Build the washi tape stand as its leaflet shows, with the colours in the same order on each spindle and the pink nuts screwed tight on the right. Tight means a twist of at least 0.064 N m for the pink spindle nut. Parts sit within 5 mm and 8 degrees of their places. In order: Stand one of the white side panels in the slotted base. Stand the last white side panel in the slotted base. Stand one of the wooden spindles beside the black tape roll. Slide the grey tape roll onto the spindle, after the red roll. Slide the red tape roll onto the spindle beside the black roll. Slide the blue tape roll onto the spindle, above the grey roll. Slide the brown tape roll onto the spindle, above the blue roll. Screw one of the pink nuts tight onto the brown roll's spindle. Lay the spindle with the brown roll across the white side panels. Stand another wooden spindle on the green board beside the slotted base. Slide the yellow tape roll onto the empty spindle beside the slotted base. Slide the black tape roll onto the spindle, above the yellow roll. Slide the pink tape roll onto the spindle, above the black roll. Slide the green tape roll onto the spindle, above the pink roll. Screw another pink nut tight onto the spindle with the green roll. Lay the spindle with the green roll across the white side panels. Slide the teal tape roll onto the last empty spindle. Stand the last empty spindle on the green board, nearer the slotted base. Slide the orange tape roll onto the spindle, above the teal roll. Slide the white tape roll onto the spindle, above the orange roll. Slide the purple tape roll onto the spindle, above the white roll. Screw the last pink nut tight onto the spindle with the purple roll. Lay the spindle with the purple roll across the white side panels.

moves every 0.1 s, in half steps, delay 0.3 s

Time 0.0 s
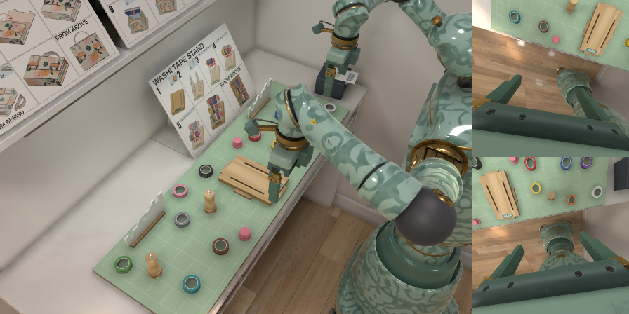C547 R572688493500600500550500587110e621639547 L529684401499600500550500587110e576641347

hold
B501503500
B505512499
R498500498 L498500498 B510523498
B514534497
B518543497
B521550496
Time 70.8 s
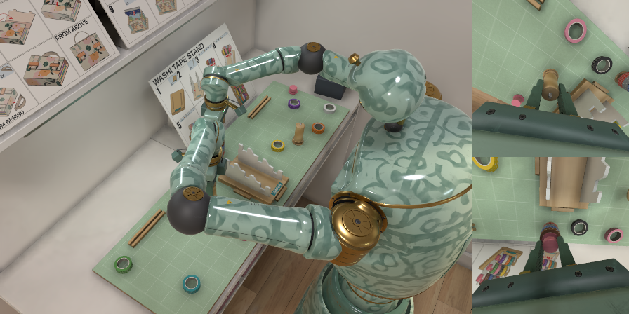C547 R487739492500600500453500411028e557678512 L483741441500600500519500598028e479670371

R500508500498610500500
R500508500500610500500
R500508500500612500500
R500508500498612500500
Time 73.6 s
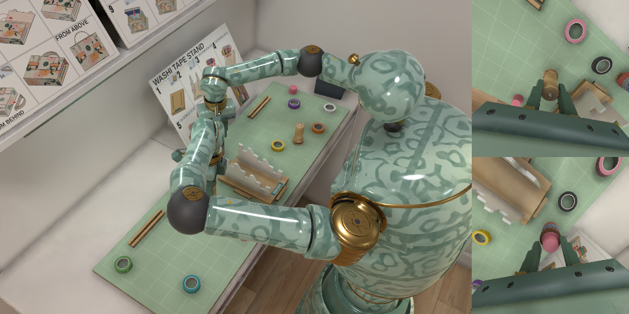C547 R487740492500600500413500451038e557679512 L483741441500600500519500598028e479670371

R500498500500390500500
R500498500500390500500
R500498498500390502500
R500500498500390502500
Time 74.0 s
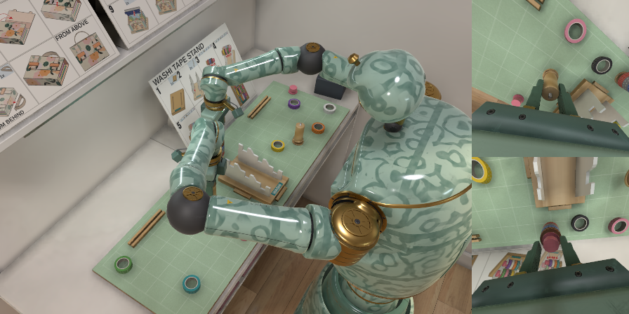C547 R487740492501600500478500402038e556677512 L483741441500600500519500598028e479670371

R500500500500390500500
R500498500500390500500
R500498498500390500500
R502498498500390500500
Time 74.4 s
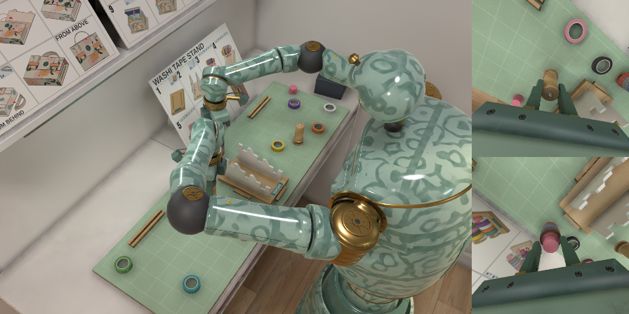C547 R487740492500600500558500418038e556675511 L483741441500600500519500598028e479670371

R502498500500390500500
R500498500500390502500
R500498498500392502500
R502498500500398500500
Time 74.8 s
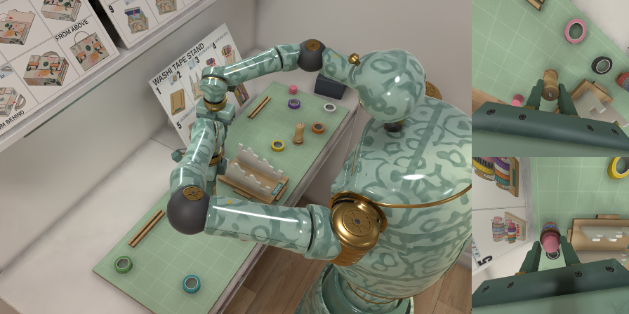C547 R487740492501600500599499489038e556673510 L483741441500600500519500598028e479670371

R502500500500436500500
R500500498500478500500
hold
hold
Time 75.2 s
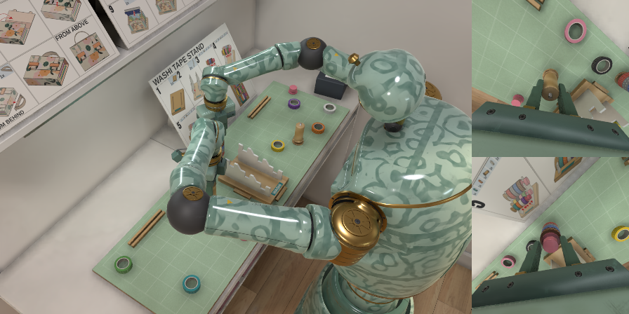C547 R487739492500600500579500561038e556672510 L483741441500600500519500598028e479670371

R502498500500502500462
hold
hold
hold
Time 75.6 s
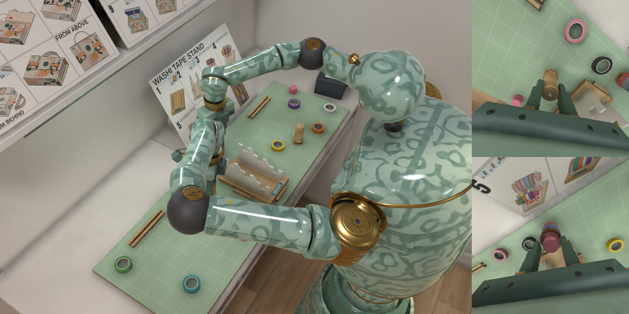C547 R486740492500600500577500564033e556672510 L483741441500600500519500598028e479670371

hold
R502502500
R502506500500506500500
R502506500500546500500
R502506500500588498500
R502506500500606498500
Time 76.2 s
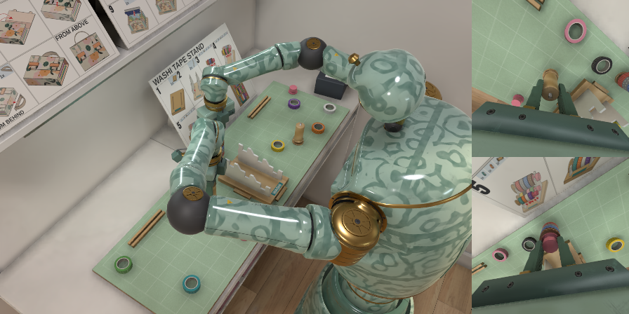C547 R487740492500600500578500562028e556673510 L483741441500600500519500598028e480670371

R502508498500610498500e500516502
R502508498500612500500e499516504
R502508498500610500500e501514504
R502508498498610498500
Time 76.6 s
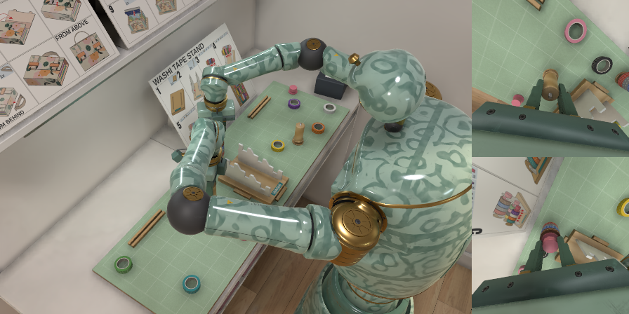C547 R487740492500600500600500493028e556674511 L483741441500600500519500598028e479670371

R502508498498612498500
R502510498498612500500
R503512496498610500500
R503512496498612500500
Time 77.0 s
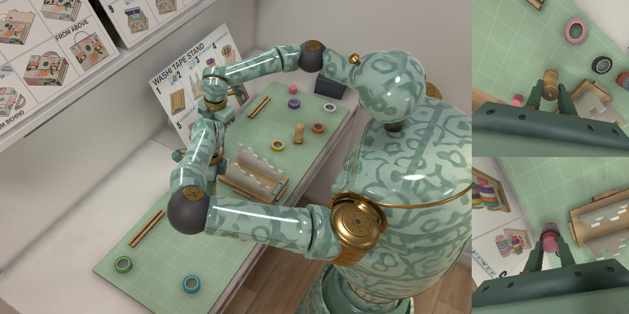C547 R487740492500600500562500421028e556676511 L483741441500600500519500598028e479670371

R501512496498612500500
R500512498498610500500
R500512498498610500500
R500512498498612500500
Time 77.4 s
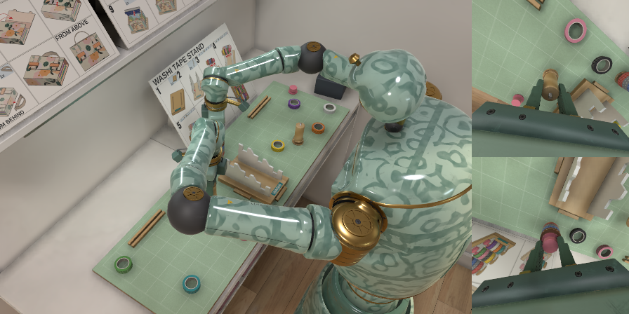C547 R487740492500600501483501401028e557677512 L483741441500600500519500598028e479670371

R500512498498612500500
R500512498498610500500e502526502
R500512498498612502500
R500512498498612502500
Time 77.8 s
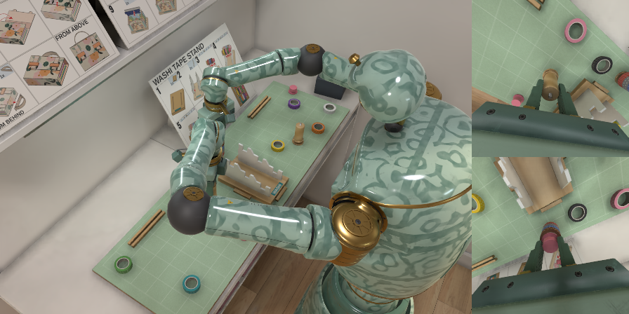C547 R487740492500600501415501447028e556679512 L483741441500600500519500598028e479670371

R500512498498612500500
R498512498498612500500
R498512498500612502500
R500512500500612500500
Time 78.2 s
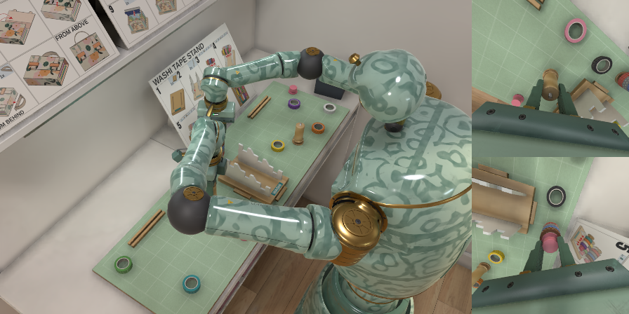C547 R487740492500600500404500527028e557683512 L483741441500600500519500598028e479670371

R500512502500604500500
R498508500500564500500
R500504500500524500500
hold
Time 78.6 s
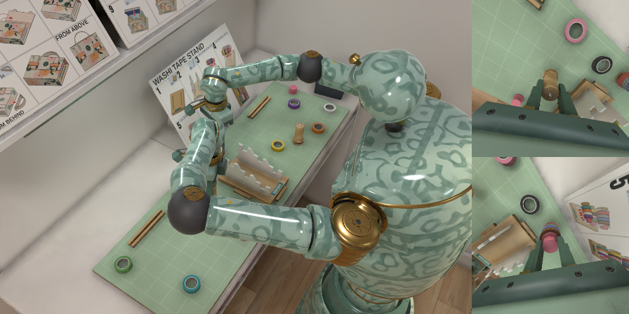C547 R487740492500600500454500589028e556686512 L483741441500600500519500598028e479670371

hold
R500502500502500500516
hold
hold
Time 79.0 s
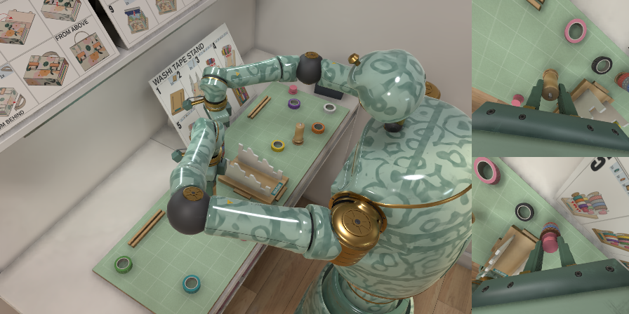C547 R487740492500600500463500593028e557686512 L483741441500600500519500598028e479670371

hold
R500498498497496504500
R498498498490482521500
R498496498481468537500
